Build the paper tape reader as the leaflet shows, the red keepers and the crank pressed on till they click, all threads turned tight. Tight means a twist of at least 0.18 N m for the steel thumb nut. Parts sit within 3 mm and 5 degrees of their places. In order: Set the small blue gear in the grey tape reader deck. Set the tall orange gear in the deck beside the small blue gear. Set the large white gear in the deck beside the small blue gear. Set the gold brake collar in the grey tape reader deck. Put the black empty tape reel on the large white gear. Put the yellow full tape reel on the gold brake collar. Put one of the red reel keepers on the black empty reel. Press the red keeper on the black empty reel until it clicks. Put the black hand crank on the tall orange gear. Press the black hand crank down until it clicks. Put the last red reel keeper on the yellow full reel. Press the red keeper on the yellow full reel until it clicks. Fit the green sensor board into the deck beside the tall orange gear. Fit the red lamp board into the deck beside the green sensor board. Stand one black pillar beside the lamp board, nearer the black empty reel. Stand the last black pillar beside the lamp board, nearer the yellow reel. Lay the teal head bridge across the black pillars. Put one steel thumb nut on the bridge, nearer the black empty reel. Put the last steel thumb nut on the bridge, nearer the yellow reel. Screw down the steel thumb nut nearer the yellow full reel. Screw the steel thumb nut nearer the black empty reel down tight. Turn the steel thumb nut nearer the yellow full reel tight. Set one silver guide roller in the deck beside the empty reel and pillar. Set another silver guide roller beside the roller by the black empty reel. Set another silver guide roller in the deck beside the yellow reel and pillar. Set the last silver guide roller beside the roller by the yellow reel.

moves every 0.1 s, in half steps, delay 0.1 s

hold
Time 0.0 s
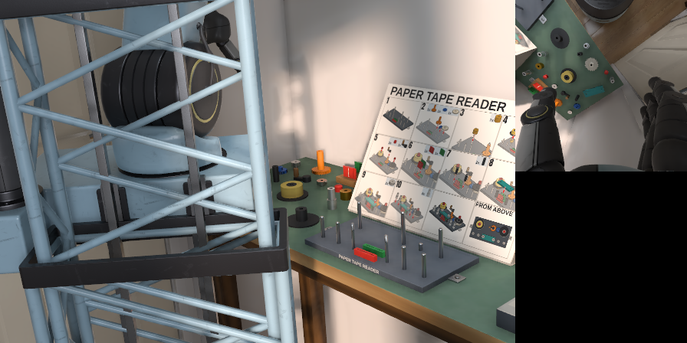C518 R469580647500600499400500505152t500408676i530590678m500590678r470590678e480438558

R498500500
hold
B500500499
B500500498
R498500499 B500500497
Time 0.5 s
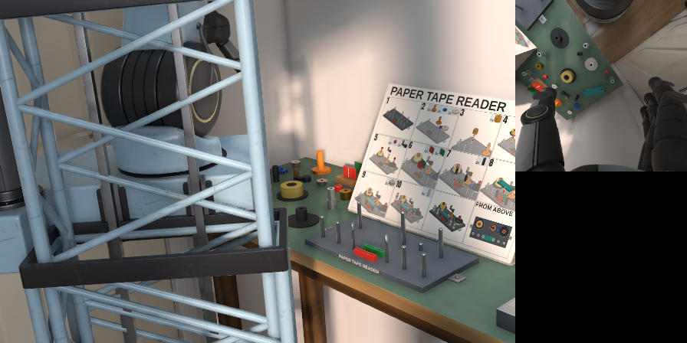C518 R469580647500600499400500505152t500408676i530590678m500590678r470590678e480438558

R496500499 B500500496
R494500500500498500500 B500500496
R494500501 B500500495
R494500500 B500500495
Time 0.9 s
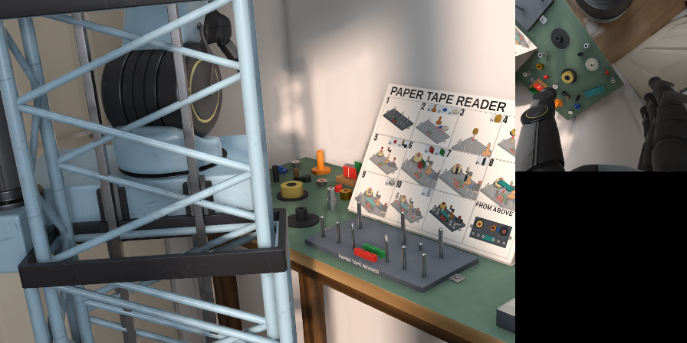C518 R470580647500600499400500505152t500408676i530590678m500590678r470590678e480438558

R492500500500498500500 B500500494
R488498501 B500500494
R488500501500498500500 B500500493
R488500501500498500500 B500500493
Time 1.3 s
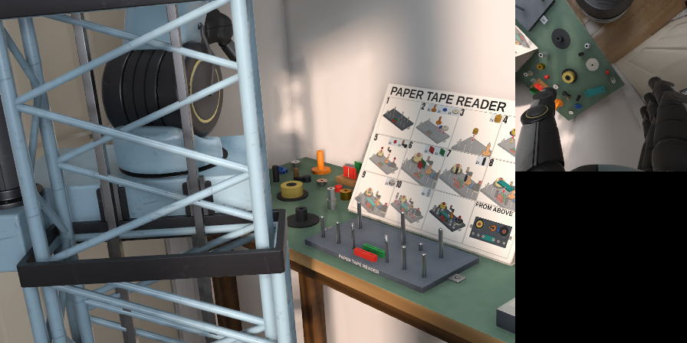C518 R470580647500600499400500506152t500408676i530590678m500590678r470590678e481438558

R487500499500498500500 B500500492
R484498500500496500500 B500500491
R484500500 B500500490
R482500502500496500500 B500500490
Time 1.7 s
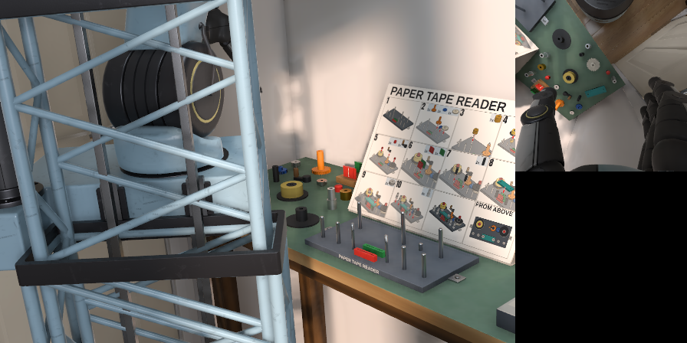C518 R471580647500600499400500506152t500408676i530590678m500590678r470590678e481438557

R482500501 B500500490
R478500502500496500500 B500500489
R478500502500496500500 B500500488
R478500502500496500500 B500500488
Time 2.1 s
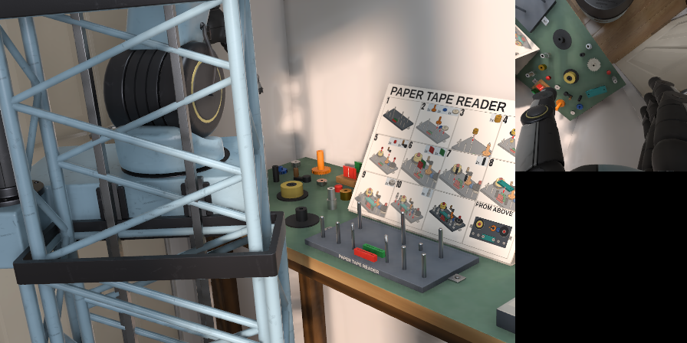C518 R472580647500600499400500507152t500408676i530590678m500590678r470590678e482438557

R476500502500496500500 B500500487
R473500501500494500500 B500500487
R471500501 B500500486
R471500501500496502500 B500500486
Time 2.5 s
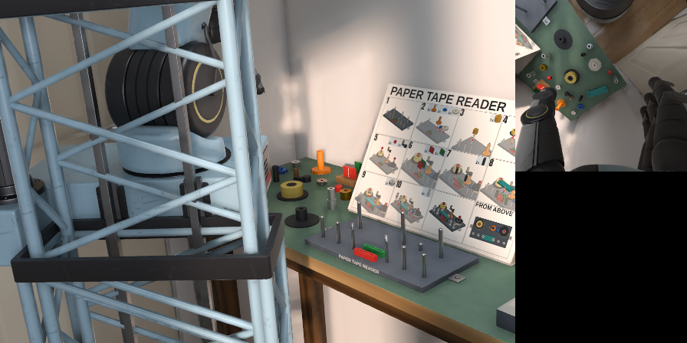C518 R473580647500600499400500507152t500408676i530590678m500590678r470590678e483438557

R471498501500494502500 B500500485
R471500501500494500500 B500500484
R469500502500494500500 B500500484
R466500503500494500500 B500500483
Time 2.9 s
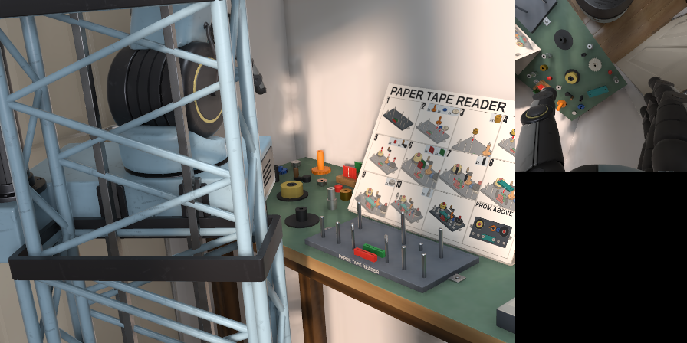C518 R474580647500600499400500508152t500408676i530590678m500590678r470590678e485438557

R466500503500494500500 B500500483
R466500503500494500500 B500500482
R464500503500494500500 B500500482
R461498502500492500500 B500500482
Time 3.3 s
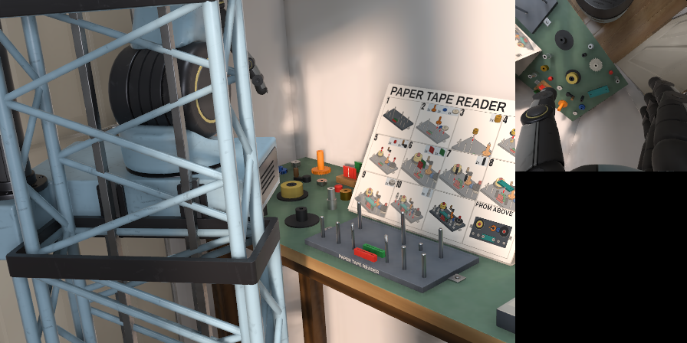C518 R474580647500600499400500508152t500408676i530590678m500590678r470590678e486439557

R459500502500492500500 B500500481
R461500502500494500500 B500500481
R464500503500494500500 B500500480
R459500502500492502500 B500500480
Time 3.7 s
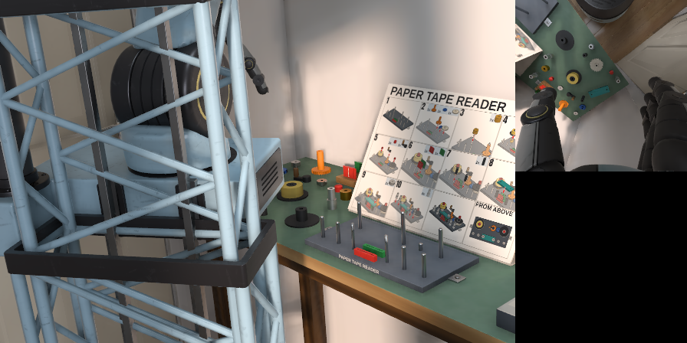C518 R475580647500600499400500509152t500408676i530590678m500590678r470590678e487439557

R457500503500492502500 B500500479
R457500503500492500500 B500500479
R455500503500492500500 B500500478
R453500504500492500500 B500500478
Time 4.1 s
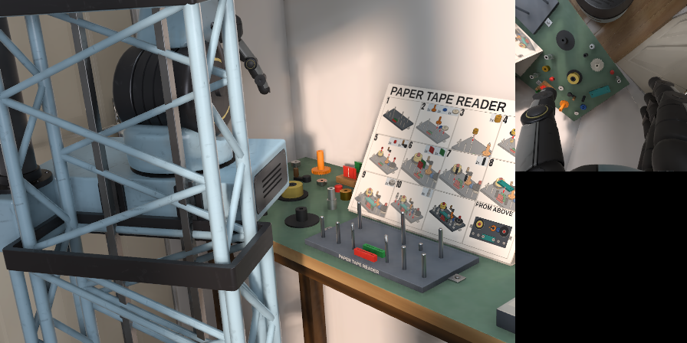C518 R476580647500600499400500509152t500408676i530590678m500590678r470590678e489439557

R455500503500492500500 B500500478
R453500504500492500500 B500500478
R453500504500492500500 B500500477
R452500504500490500500 B500500476
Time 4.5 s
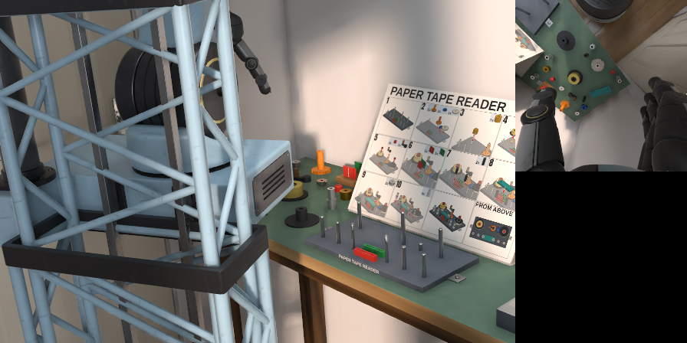C518 R476580647500600499400500509152t500408676i530590678m500590678r470590678e491439557

R452500504500490502500 B500500476
R450498504500492502500 B500500476
R450498504500492500500 B500500476
R450500504500490500500 B500500476
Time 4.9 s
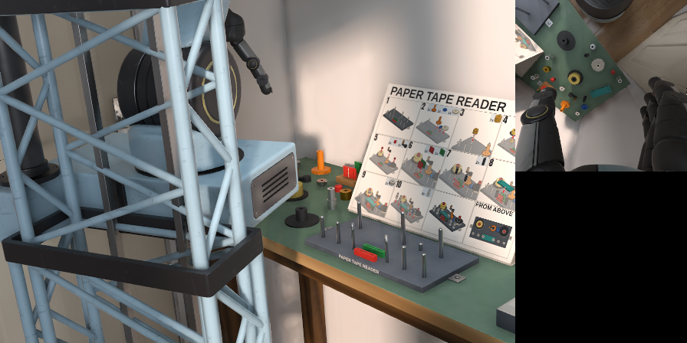C518 R477580647500600500401500510152t500408676i530590678m500590678r470590678e493440557

R448500505500490500500 B500500475
R448500505500490500500 B500500475
R447498503500490500500 B500500474
R447500503500490502500 B500500475
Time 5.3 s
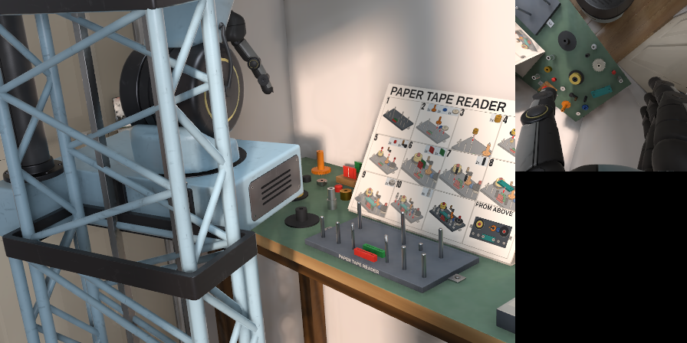C518 R478580647500600499400500510152t500408676i530590678m500590678r470590678e494440557

R445500504500490502500 B500500474
R446500505500490500500 B500500474
R444500506500490500500 B500500473
R443500504500490500500 B500500474
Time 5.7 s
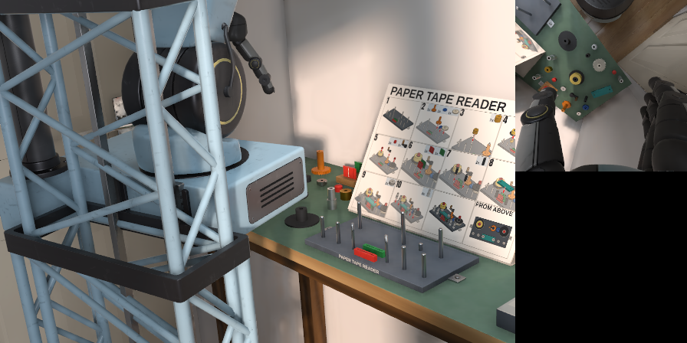C518 R478580647500600499401500510152t500408676i530590678m500590678r470590678e496441556

R445500504500490500500 B500500474
R443500504500490500500 B500500474
R443500504500490502500 B500500473
R443500504500490502500 B500500473
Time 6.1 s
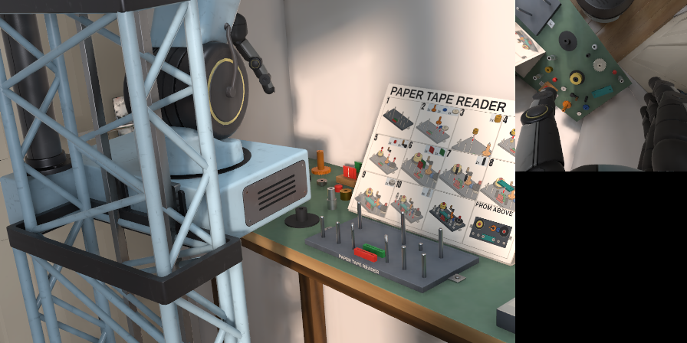C518 R478580647500600499401500510152t500408676i530590678m500590678r470590678e498441556

R443500504500490500500 B500500473
R441500505500490500500 B500500473
R441500505500490500500 B500500472
R443498504500490500500 B500500472
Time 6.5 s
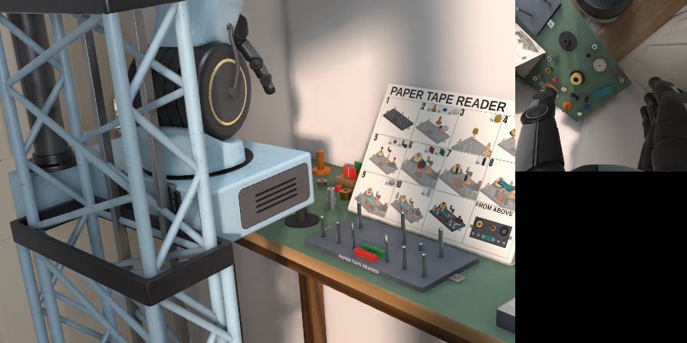C518 R479580646500600499401500511152t500408676i530590678m500590678r470590678e500442556

R443498504500490500500 B500500473
R442500506500488502500 B500500473
R440500507500488502500 B500500473
R442500506500490500500 B500500472
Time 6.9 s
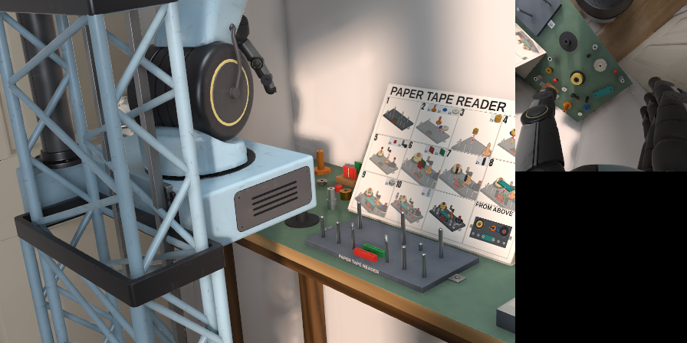C518 R479580646500600499401500511152t500408676i530590678m500590678r470590678e502442556

R441500505500490500500 B500500473
R441500505500490500500 B500500473
R441500505500490500500 B500500473
R441498505500490500500 B500500472
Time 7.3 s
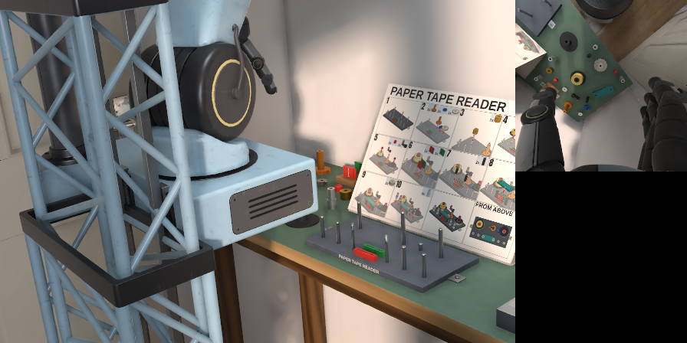C518 R480580646500600499401500512152t500408676i530590678m500590678r470590678e504443556

R441500505500488502500 B500500473
R441500505500488502500 B500500473
R441500505500490500500 B500500473
R442498506500490500500 B500500473
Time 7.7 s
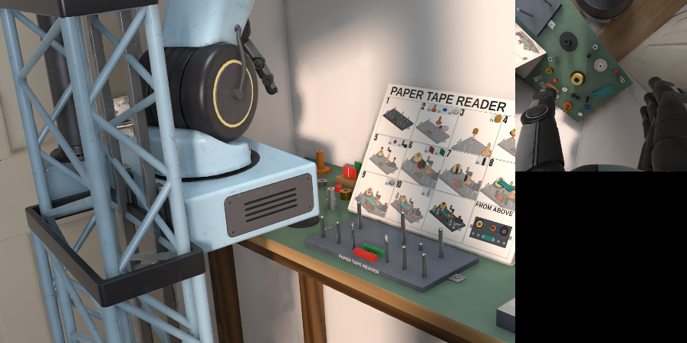C518 R480580646500600499401500512152t500408676i530590678m500590678r470590678e506444555

R442500506500490500500 B500500473
R443500504500490500500 B500500473
R443500504500490500500 B500500474
R441498505500488502500 B500500474
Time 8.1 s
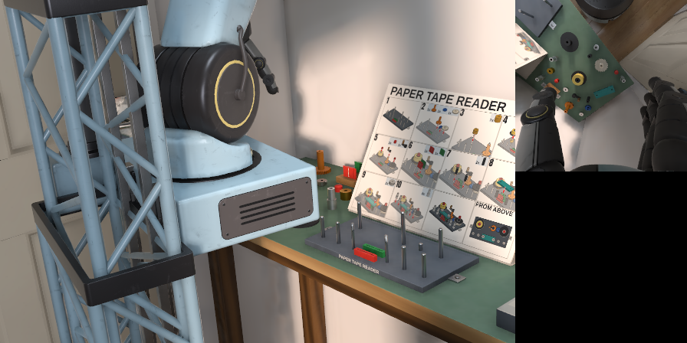C518 R481580646500600499401500512152t500408676i530590678m500590678r470590678e507445555

R442500506500488502500 B500500474
R444500506500490500500 B500500474
R446500505500490500500 B500500475
R444498506500490500500 B500500475
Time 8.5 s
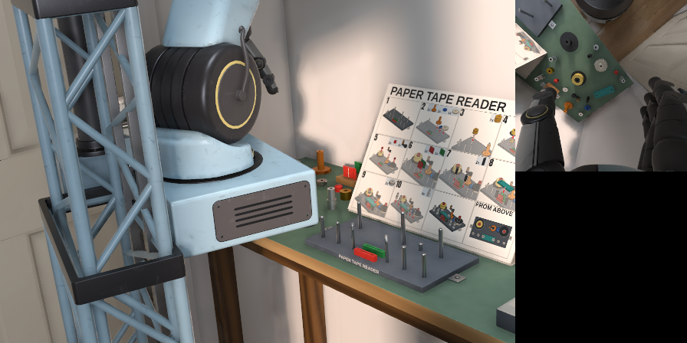C518 R480580646500600499401500512152t500408676i530590678m500590678r470590678e509446555

R446500505500490500500 B500500475
R445500504500490500500 B500500475
R447500503500490502500 B500500475
R447498503500490502500 B500500475
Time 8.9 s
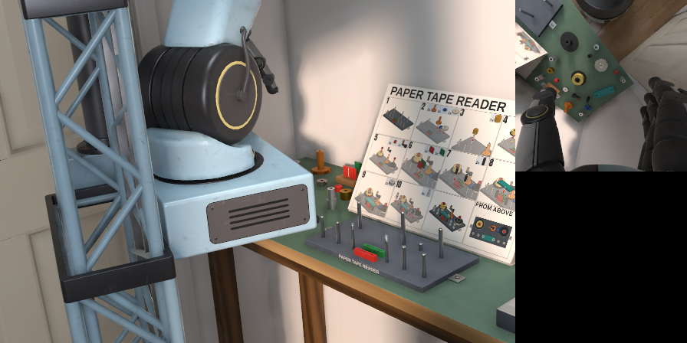C518 R480580646500600499401500512152t500408676i530590678m500590678r470590678e510447555

R448500505500492500500 B500500476
R446500505500492500500 B500500476
R448500505500490500500 B500500477
R450498504500490500500 B500500477
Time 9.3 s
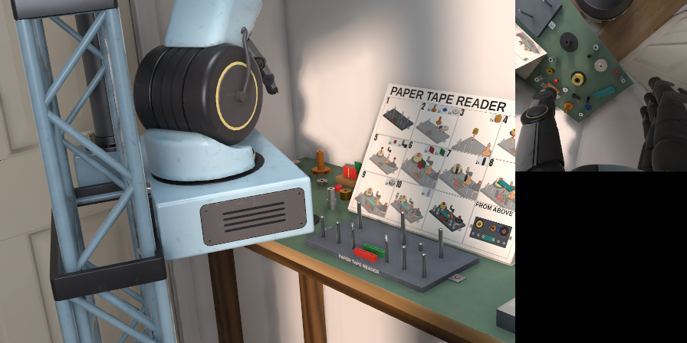C518 R480580646500600499401500512152t500408676i530590678m500590678r470590678e512448555

R450500504500490500500 B500500477
R448500505500492500500 B500500477
R452500504500492502500 B500500478
R452498504500492502500 B500500479
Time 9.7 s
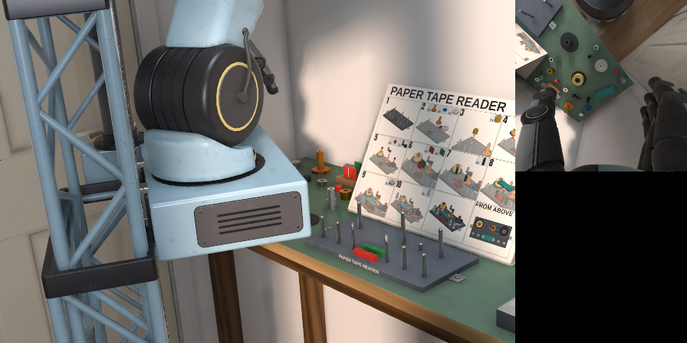C518 R481580646500600499401500512152t500408676i530590678m500590678r470590678e513448555

R452500506500490500500 B500500479
R452500506500490500500 B500500479
R455500503500492500500 B500500479
R457500503500492500500 B500500480
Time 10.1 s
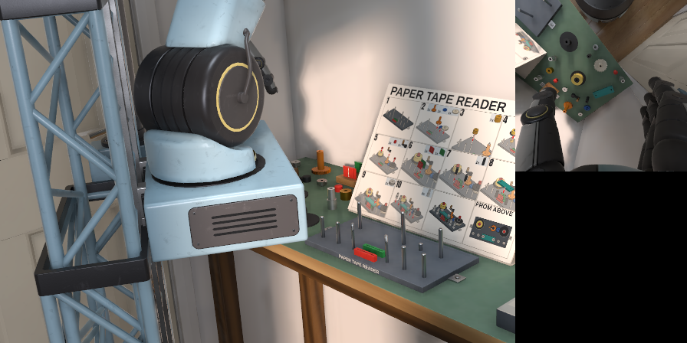C518 R480580646500600499401500512152t500408676i530590678m500590678r470590678e514449555

R455500503500492500500 B500500480
R456500505500492500500 B500500481
R458498504500492500500 B500500481
R457498503500492502500 B500500482
